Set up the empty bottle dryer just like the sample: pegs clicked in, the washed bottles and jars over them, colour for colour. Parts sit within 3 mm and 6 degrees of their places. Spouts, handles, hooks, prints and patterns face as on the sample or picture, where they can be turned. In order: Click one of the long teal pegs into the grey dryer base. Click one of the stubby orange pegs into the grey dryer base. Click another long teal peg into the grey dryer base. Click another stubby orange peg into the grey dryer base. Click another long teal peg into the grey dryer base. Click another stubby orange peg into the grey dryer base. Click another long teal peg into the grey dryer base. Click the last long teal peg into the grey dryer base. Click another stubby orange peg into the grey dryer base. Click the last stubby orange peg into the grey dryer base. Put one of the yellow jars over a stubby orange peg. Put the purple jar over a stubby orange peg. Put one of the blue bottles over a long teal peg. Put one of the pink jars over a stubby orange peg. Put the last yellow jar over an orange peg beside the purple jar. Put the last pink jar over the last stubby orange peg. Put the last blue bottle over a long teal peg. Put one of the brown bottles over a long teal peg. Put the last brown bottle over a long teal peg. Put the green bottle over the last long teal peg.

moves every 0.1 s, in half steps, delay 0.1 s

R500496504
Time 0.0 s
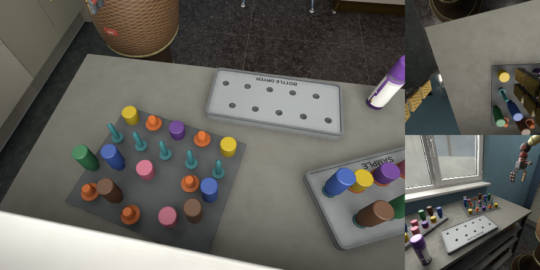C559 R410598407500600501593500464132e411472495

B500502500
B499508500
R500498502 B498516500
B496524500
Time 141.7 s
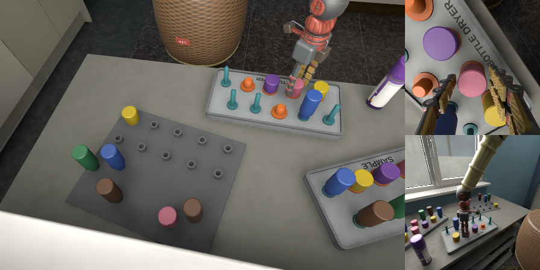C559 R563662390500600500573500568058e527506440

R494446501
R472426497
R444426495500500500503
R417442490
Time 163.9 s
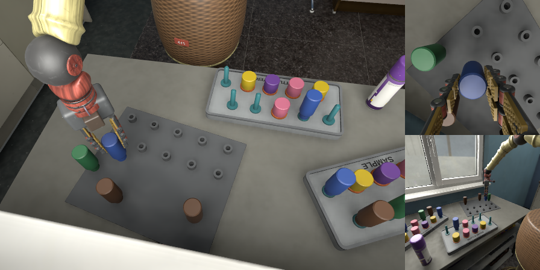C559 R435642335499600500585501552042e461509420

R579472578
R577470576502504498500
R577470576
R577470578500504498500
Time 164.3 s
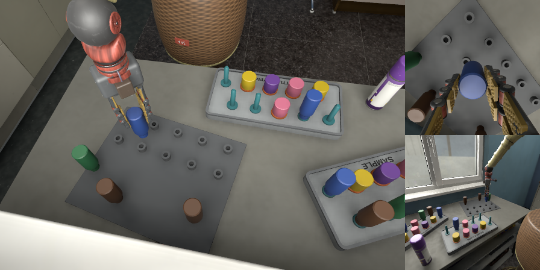C559 R451636350499600499587501550042e470498431

R577470578
R577470578502502498500
R577470576502502498500
R579472576502504498500
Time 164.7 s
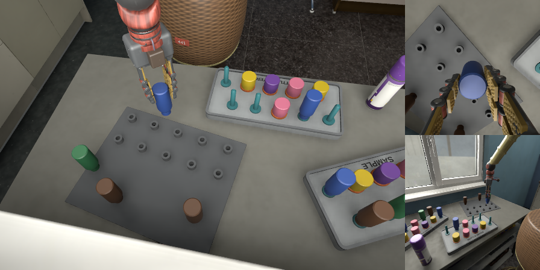C559 R467631365499600499587501549042e478489445

R579472576
R579472578502504498500
R577474578
R579480578502504498500
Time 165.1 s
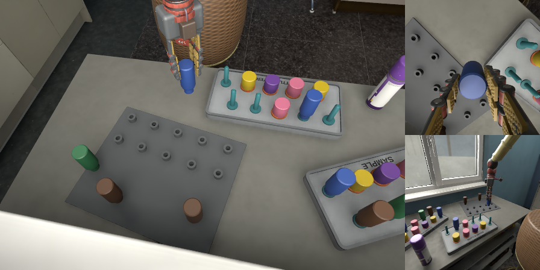C559 R484626380499600499589501546042e485482458

R579492578
R579502576502504498500
R572510571
R561516560500502498500
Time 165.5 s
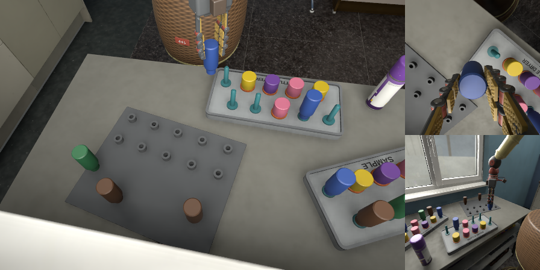C559 R500625395499600499590501544042e489479468

R543520543
R525522527
R511512511
hold
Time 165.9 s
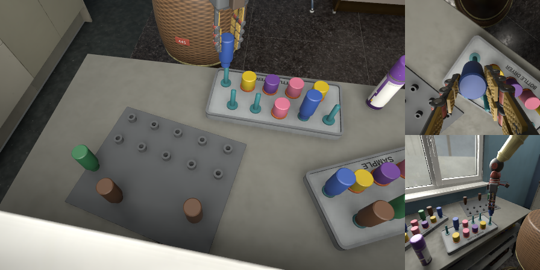C559 R508629403499600499590501544042e491480469

R500496502
hold
R500502504
R500520504
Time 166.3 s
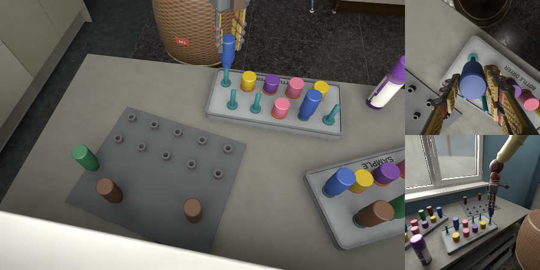C559 R509629403499600500590501544042e491480469

R498544504
R498560502
R498562502
R500554504
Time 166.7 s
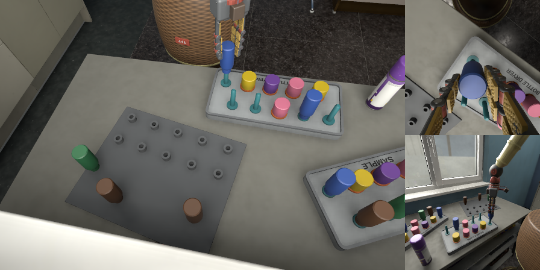C559 R509639403499600500590501544042e494485460

R499546506
R500532504
R498522504500500500513
R498508502
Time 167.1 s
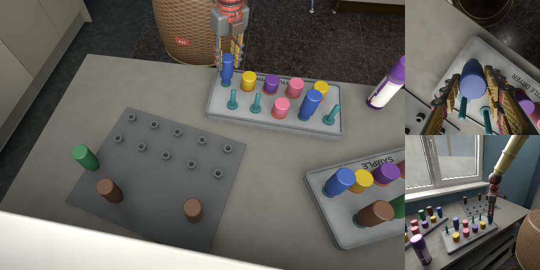C559 R509649403499600500590501544042e495489454

hold
hold
hold
hold
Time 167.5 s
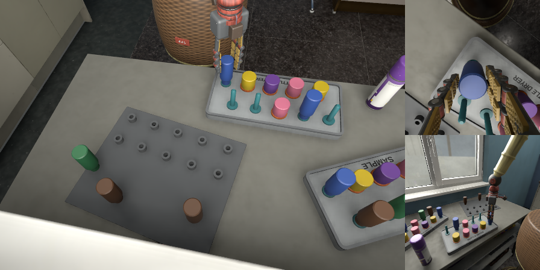C559 R508650403499600500590501544054e495489454

hold
hold
R500470502
R498442500
R496416481498504500500
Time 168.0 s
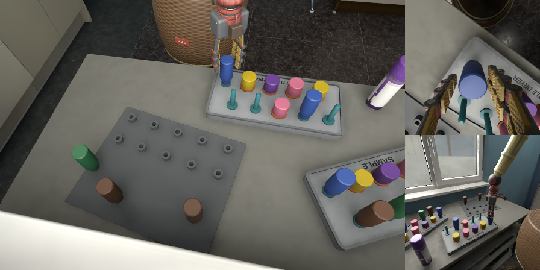C559 R509646403499600500590501544055e494486458

R490412463500506500503
R485428428500508500500
R478456401502512500500
R473484386502514500500
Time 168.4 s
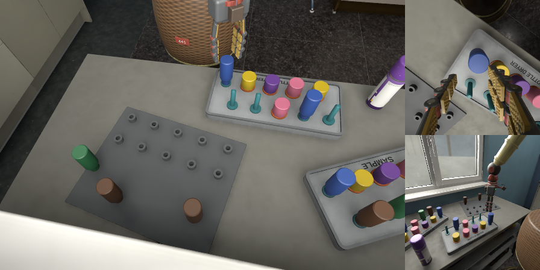C559 R506631393500600499592501540057e492483459

R474498382500514500500
R473504388498514500500
R475504390498514500500
R475504390498514500500
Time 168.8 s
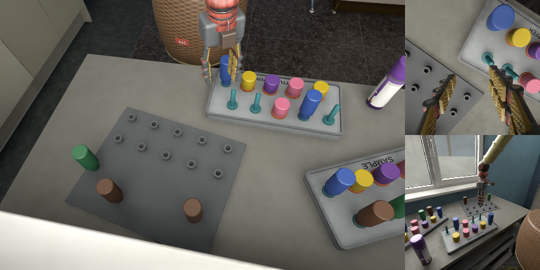C559 R501632368500600501595500530058e491490442

R475504388498514502500
R473506386496514502500
R473506386496514500500
R473506386496514500500
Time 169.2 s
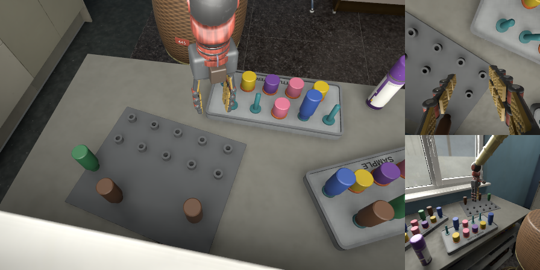C559 R496633345500600501598500521058e489500426

R473506386498514500500
R475506386498514500500
R475506386498514500500
R475506388496514502500
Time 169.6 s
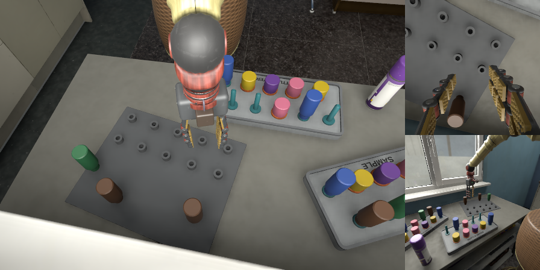C559 R490635321500600501599500511058e487514410

R477508390496514502500
R478510399496512500500
R480516411498510500500
R485520438498508500500
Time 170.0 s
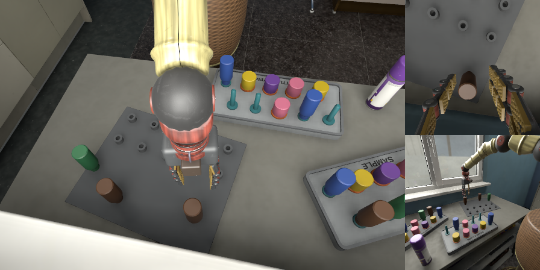C559 R486638299500600501600500502058e485534397

R492522465
R495510487
hold
hold
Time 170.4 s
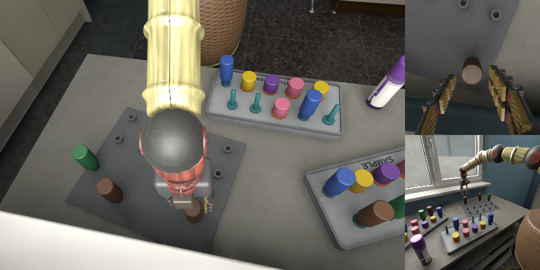C559 R484642291500600501600500499058e484541393

hold
R500522502
R498544502
R497556506500502500500
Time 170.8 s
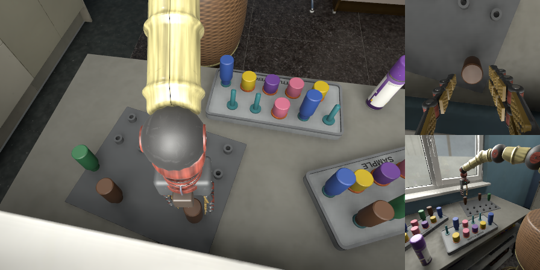C559 R484645291500600500600500499058e484544392

R498544504498502500484
R499532506
R499520506
R500506504
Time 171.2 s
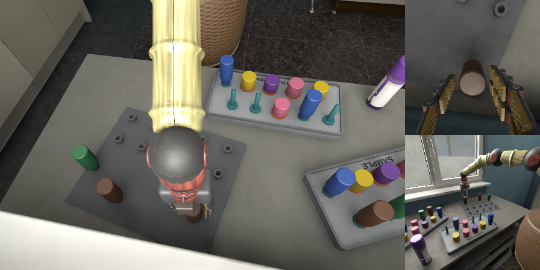C559 R484654291500600500600500498055e484547392

hold
hold
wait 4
R499494506
hold
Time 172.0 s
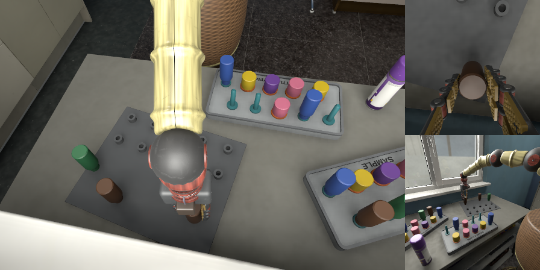C559 R484655291500600500600500498042e484547392

hold
hold
R500470504
R505444509
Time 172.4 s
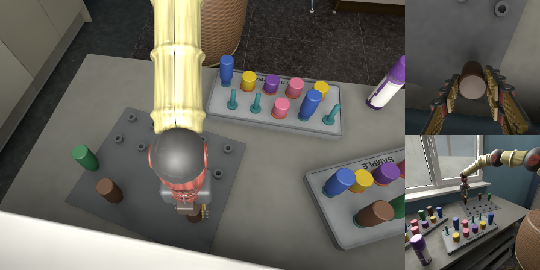C559 R484654292500600500600500498042e484546392

R529426526500506500500
R559436549500514500500
R581448564500520500500
R588462569500522500500
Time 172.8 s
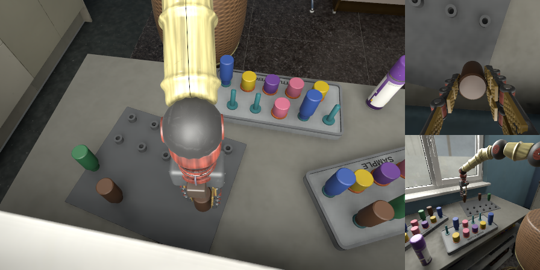C559 R494641299500600499599500490042e489531399

R590470569502522500500
R591472567502520498500
R589470567502520498500
R588470569502522498500
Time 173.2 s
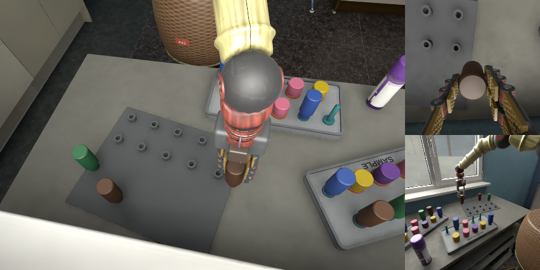C559 R513636312499600499597500475042e498519407

R590466569500522498500
R592468570500522498500
R590468569500522500500
R590470569502522500500
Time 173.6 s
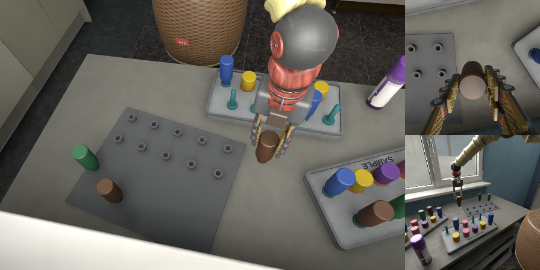C559 R532630326499600499592500460042e507510417

R590470569502520498500
R591470567502520498500
R589468567500522498500
R588470569500522498500
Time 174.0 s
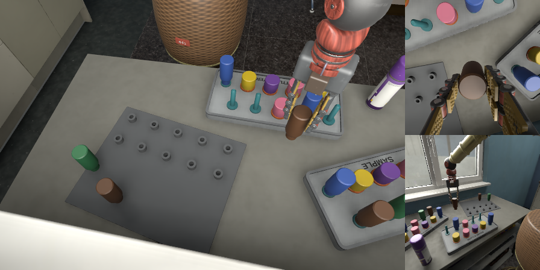C559 R551625339499600499585500447042e515504426

R590474569500522498500
R592482570502522498500
R592492570502522498500
R590504569502520498500
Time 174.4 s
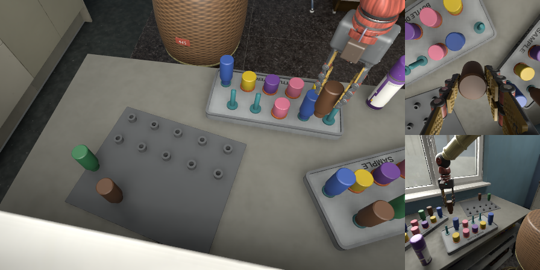C559 R570621352499600499575500434042e523501433

R581516562500518500500
R568524553500516500500
R540530533500510498500
R516530516
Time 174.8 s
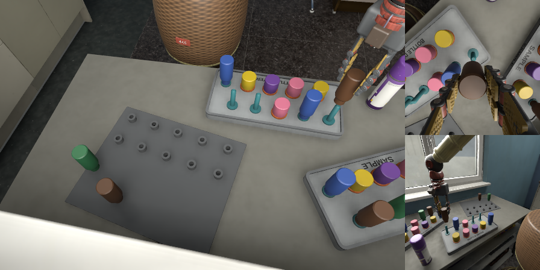C559 R585627362499600499567500426042e530503436

R500518504500502498500
hold
hold
hold
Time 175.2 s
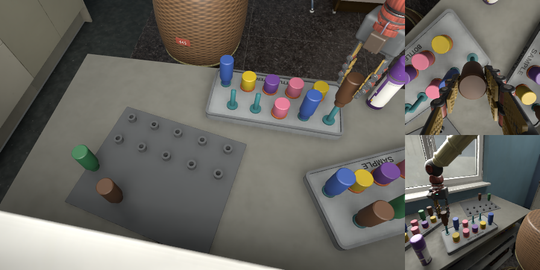C559 R585629363499600499567500425042e531504436

hold
hold
hold
R498520502
R498546502
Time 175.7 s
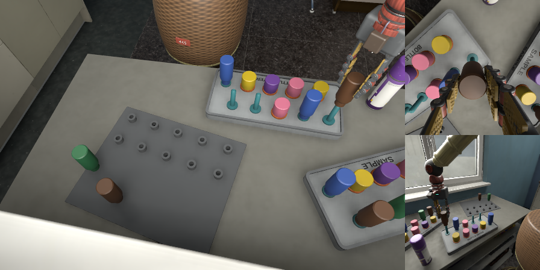C559 R585629363500600499567500426042e531505435

R498566502
R500564500
R500556504
R498546504
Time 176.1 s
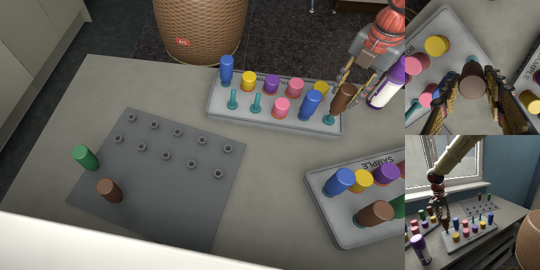C559 R585643362499600500567500426042e534512431

R498532504
R498522504500500500512
hold
R500500502
